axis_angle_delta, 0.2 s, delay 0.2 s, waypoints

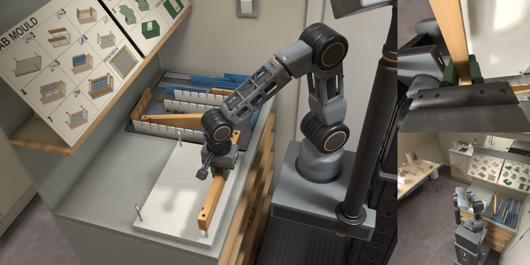R 321 239 119, 0 0 -100, 100 4 0, 24. Base. Camera 18 934 968, 34 -66 -67, -92 -37 -10

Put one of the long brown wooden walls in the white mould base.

position: 0.0 0.0 -2.3; rotation: 0.36 -0.93 0.10 0.1; gripper: 0.0
